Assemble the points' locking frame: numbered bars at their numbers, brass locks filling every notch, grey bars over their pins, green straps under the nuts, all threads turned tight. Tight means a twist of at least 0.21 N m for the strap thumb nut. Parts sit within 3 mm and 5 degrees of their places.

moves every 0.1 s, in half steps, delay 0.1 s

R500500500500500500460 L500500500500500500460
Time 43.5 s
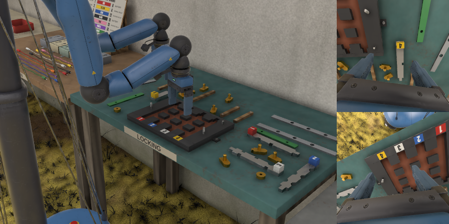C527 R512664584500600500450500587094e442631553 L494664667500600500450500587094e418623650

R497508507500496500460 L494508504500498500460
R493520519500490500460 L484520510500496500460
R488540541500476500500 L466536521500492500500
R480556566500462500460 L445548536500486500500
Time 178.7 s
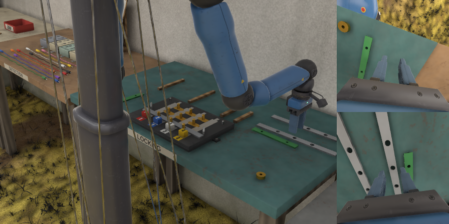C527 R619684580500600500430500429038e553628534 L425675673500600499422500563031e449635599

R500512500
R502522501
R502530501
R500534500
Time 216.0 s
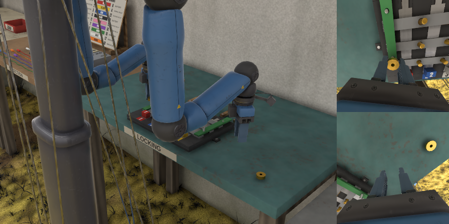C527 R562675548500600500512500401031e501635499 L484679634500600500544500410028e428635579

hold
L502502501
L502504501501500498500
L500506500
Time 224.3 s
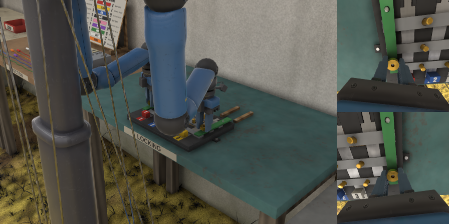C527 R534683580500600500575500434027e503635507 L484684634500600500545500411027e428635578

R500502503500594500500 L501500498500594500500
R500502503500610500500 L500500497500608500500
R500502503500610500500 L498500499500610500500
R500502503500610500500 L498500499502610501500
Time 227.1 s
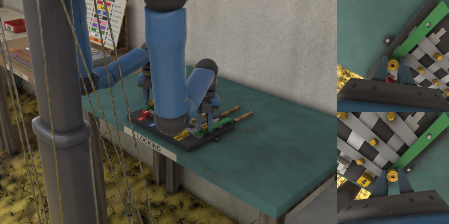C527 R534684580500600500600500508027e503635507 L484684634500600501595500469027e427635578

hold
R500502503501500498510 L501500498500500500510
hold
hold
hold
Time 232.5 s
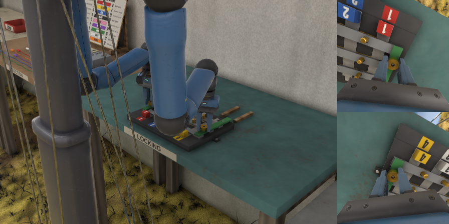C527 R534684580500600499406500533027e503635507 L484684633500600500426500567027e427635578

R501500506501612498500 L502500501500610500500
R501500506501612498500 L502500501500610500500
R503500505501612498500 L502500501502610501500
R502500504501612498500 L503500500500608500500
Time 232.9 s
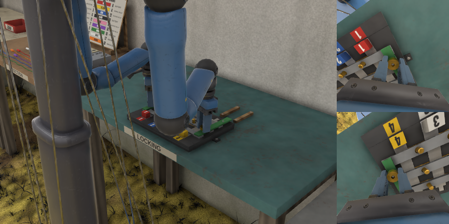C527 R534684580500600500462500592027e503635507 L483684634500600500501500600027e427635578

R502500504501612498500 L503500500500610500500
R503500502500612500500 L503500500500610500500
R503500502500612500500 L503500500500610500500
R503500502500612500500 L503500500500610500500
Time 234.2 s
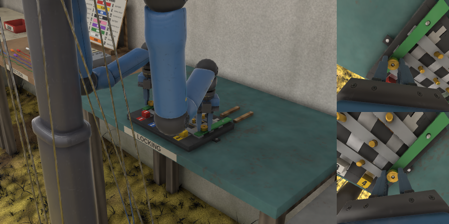C527 R534684580500600500600500506027e503635507 L484684634500600500595500468027e428635578

hold
hold
hold
hold
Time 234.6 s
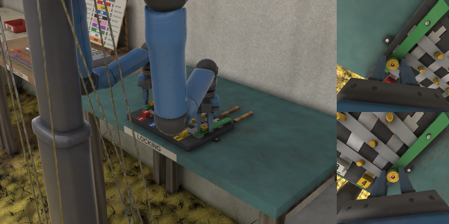C527 R534684580500600500600500507037e503635507 L484684634500600500595500468037e428635578

R500500500500492500500 L498498499500492500500
R500500500500452500500 L498498499500450500500
R500498500500408500500 L500500500500406500500
R500498500500388500500 L500500500500388500500
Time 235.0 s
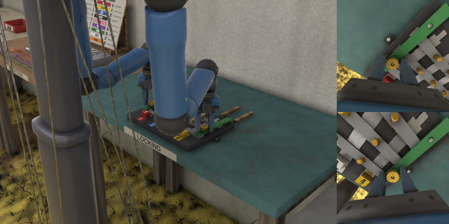C527 R534684581500600500597500523037e503635507 L484684634500600500599500484037e427635578

R500500500500384500500 L500500500500384500500
R500500500500384500500 L500500500500384500500
R500500500500384500500 L500500500500384500500
R500500500500384500500 L500498500500384500500
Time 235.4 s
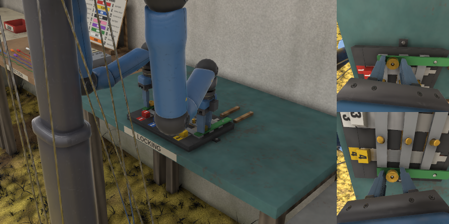C527 R534684581500600500545500589037e503635507 L484684634500600500575500566037e427635578

R500500500500384500500 L500498500500384500500
R500500500500384500500 L500500500500384500500
R500500500500384500500 L500500500500386500500
R500498500500384500500 L500500500500384500500
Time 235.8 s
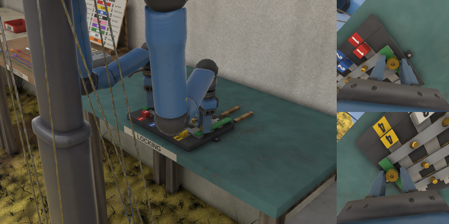C527 R534684581500600500459500591037e503635507 L484684634500600500496500600037e427635578

R498498499500384500500 L500500500500384500500
R498500499500386500500 L500500500500386500500
R501500498500386500500 L500498500500384500500
R501500498500384500500 L500498500500384500500
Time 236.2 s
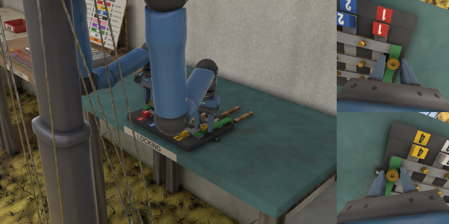C527 R534684581500600500403500526037e503635507 L484684634500600500420500560037e427635578

R500500500500384500500 L500500500501384498500
R500500500500384500500 L498500499501384498500
R500498500500384500500 L498500499500384500500
R500498500500384500500 L500500500498384499500
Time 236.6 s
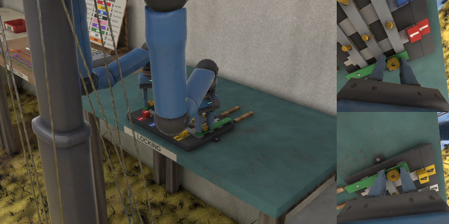C527 R534684581500600500419500441037e503635507 L484684634500600501403500476037e427635578

R500500500500384500500 L500500500498384499500
R500500500500384500500 L500500500500384500500
R500500500500384500500 L500498500500384500500
R500500500501384498500 L500498500500384500500
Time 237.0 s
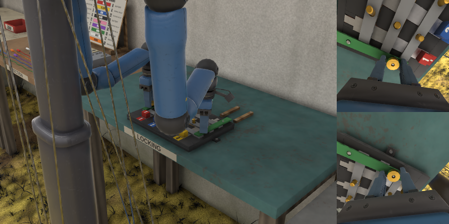C527 R534684581500600500495500400037e503634507 L484684634500600500458500409037e427635578

R498500499500390500463 L500500500500390500463
R498498499500416500500 L500500500500416500500
R500498500500448500500 L500500500500448500500
R500500500500474500500 L500500500500474500500
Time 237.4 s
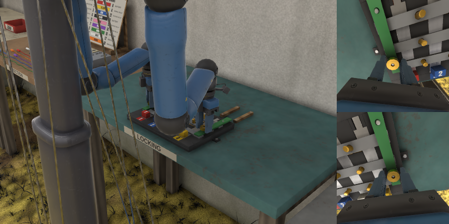C527 R534684580500600500567500426037e503635507 L484684634500600500534500406037e427635578

hold
hold
hold
hold
R499500502502548501500 L500500500500548500500
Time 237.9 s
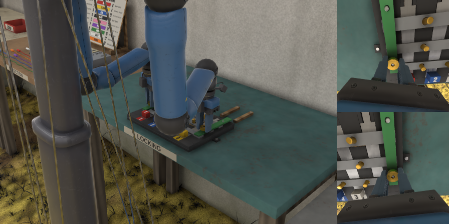C527 R534684580500600500575500434027e503635507 L484684634500600500545500411027e428635578

R499500502502594501500 L500500500500594500500
R499500502500610500500 L500500500500608500500
R499500502500610500500 L500500500500610500500
R499500502500610500500 L500500500500610500500
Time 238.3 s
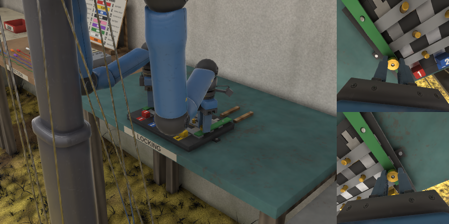C527 R534684580500600500529500404027e503635507 L484684634500600500490500400027e427635578

R500500503500610500500 L500500500500610500500
R499500504501610498500 L500500500500610500500
R499500504501612498500 L499500502500608500500
R499500504502612501500 L499500502500608500500
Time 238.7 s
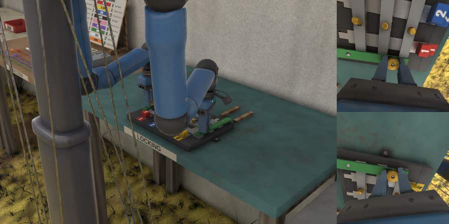C527 R534684580500600500448500414027e503635507 L484684633500600500419500441027e427635578

R499500504502610501500 L502500501500610500500
R499500504501610498500 L502500501500610500500
R499500504501610498500 L502500501500610500500
R499500504501612498500 L502500501500610500500
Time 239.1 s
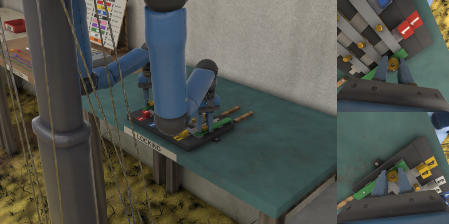C527 R534684580500600500402500482027e503635507 L484684633500600500402500521027e427635578

R501500506501610498500 L502500501500610500500
R501500506501610498500 L502500501500610500500
R501500506501612498500 L502500501500610500500
R502500504501612498500 L502500501500610500500
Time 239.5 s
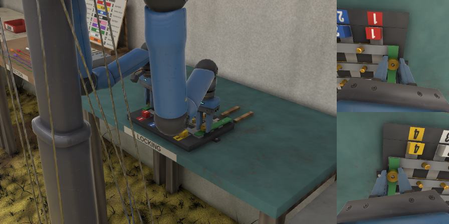C527 R534684580500600499421500561027e503635507 L484684634500600500450500587027e427635578

R502500504501610498500 L503500500500610500500
R502500504501610498500 L503500500500610500500
R502500504501612498500 L503500500500610500500
R502500504501612498500 L503500500500610500500
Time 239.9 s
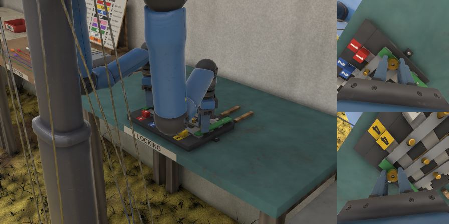C527 R534684580500600500493500600027e503635507 L483684634500600500532500595027e427635578

R502500504501610498500 L503500500500610500500
R502500504501610498500 L503500500500610500500
R500500503501612498500 L501500498500610500500
R502500501501614498500 L501500498500612500500
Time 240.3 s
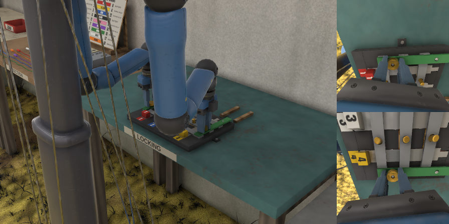C527 R534684580500600500570500572027e503635507 L484684634500600500592500539027e427635578

R502500501501606498500 L501500498500606500500
R502500501501566498500 L501500498500566500500
R502500501501524498500 L501500498500524500500
hold
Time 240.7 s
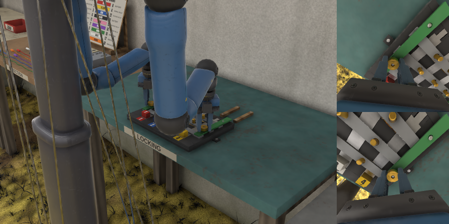C527 R534684580500600500600500509027e503635507 L484684634500600500595500470027e427635578

hold
R500500503501500498510 L501500498500498500510
hold
hold
hold
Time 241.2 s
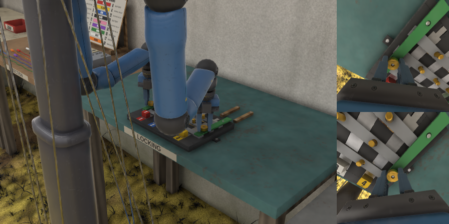C527 R534684580500600500600500506028e503635507 L484684634500600500595500468027e427635578

hold
hold
R500500497500490500500 L498498499500492500500
R500500497500450500500 L498498499500450500500
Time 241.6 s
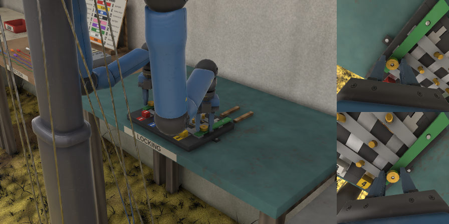C527 R534684581500600500600500506037e503635507 L484684634500600500595500468037e427635578

R500498500500408500500 L500500500500406500500
R500498500500388500500 L500500500500388500500
R500500500500384500500 L500500500500386500500
R500500500500384500500 L500500500500384500500
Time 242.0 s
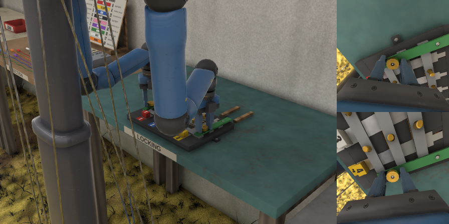C527 R534684580500600500579500561037e503635507 L484684634500600500596500527037e427635578

R500500500500384500500 L500500500500384500500
R500500500500384500500 L500498500500384500500
R500500500500384500500 L500498500500384500500
R500498500500384500500 L500500500500384500500
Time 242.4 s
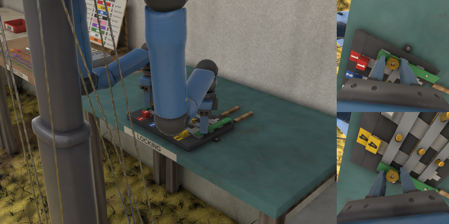C527 R534684580500600500502500600037e503635507 L484684634500600500540500592037e427635578

R500498500498384499500 L500500500500384500500
R500500500498386499500 L500500500500384500500
R500500500500384500500 L500500500500384500500
R500500500500384500500 L500500500500386500500
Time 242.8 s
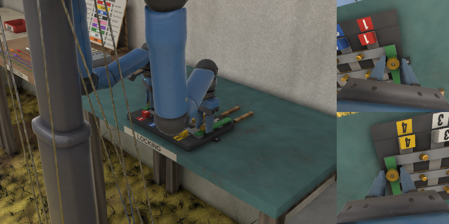C527 R534684581500600500424500565037e503635507 L484684634500600500454500589037e427635578

R500500500500384500500 L500498500500384500500
R500500500500384500500 L500498500501384498500
R500500500500384500500 L500500500501384498500
R498500499500386500500 L498500499498384499500
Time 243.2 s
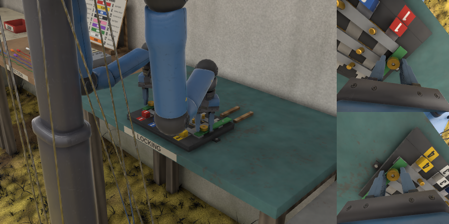C527 R534684581500600500402500481037e503635507 L484684634500600501402500520037e427635578

R500498500500384500500 L500500500498384499500
R500498500500384500500 L500500500500386500500
R500500500500384500500 L500500500500384500500
R500500500500384500500 L500498500500384500500
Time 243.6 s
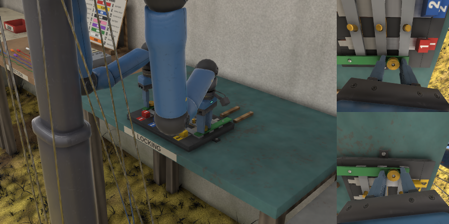C527 R534684581500600500453500412037e503635507 L484684634500600500423500437037e427635578

R500500500500384500500 L500498500500384500500
R500500500500386500500 L500500500500384500500
R500500500500390500463 L498500499501390498463
R500498500501416498500 L498500499501418498500
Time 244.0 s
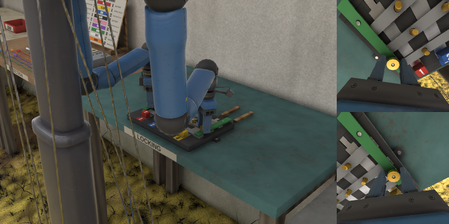C527 R534684581500600500539500408037e503634507 L484684634500600500501500400037e428635578

R498498499501448498500 L500500500500448500500
R498500499500474500500 L500500500500474500500
R499500502
hold
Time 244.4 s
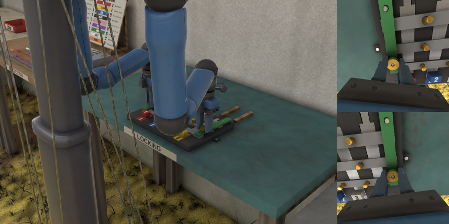C527 R534684580501600500575500434027e503635507 L484684634500600501544500410028e427635578

hold
hold
hold
R499500502500548500500 L500498500500546500500
R499500502500594500500 L500500500500594500500
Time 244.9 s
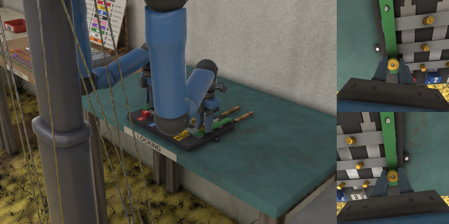C527 R534684580500600500572500431027e503635507 L484684634500600501540500408027e427635578

R499500502502610501500 L500500500500608500500
R499500502502612501500 L500500500500610500500
R499500502500612500500 L500500500500610500500
R498500503500612500500 L500500500502610501500
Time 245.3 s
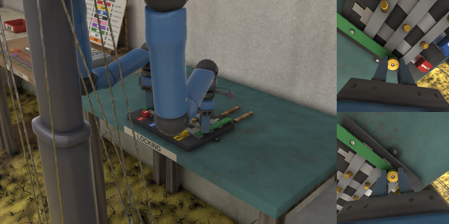C527 R534684580500600500498500400027e503635507 L484684634501600500460500409027e427635578

R499500504500612500500 L500500500502610501500
R499500504500610500500 L500498500500610500500
R499500504501610498500 L500498500499610502500
R499500504501612498500 L502500501500610500500
